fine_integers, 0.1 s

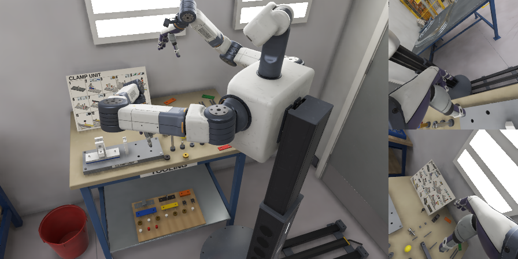R 592 -73 461, 0 0 -100, 100 0 0, 96, tips 15 -12 123, 21 106 124, 4 106 125, -13 107 122, -28 104 102. L 476 199 176, -1 0 -100, 96 -27 -1, 57, tips 14 2 125, 15 -96 126, 6 -43 75, -10 -40 66, -22 -39 59. Base. Camera -319 777 1015, 51 -58 -63, -74 -67 2
59191,-7322,46142,-22215,-22211,6,9600,1494,-1202,12307,2111,10563,12425,395,10632,12533,-1255,10667,12163,-2809,10437,10222,47597,19901,17593,-24994,-19009,101,5709,1437,221,12487,1487,-9636,12585,634,-4340,7466,-1010,-3996,6574,-2169,-3856,5904,0,0,0

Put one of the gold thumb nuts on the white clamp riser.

59192,-7335,46167,-22215,-22212,2,9600,1492,-1200,12307,2112,10562,12425,393,10631,12533,-1256,10666,12164,-2809,10436,10223,47251,18917,18319,-24304,-19886,104,4446,1497,-814,12460,1491,-8612,12552,633,-4337,7463,-1015,-3996,6576,-2146,-3859,5917,-4,-7,-1
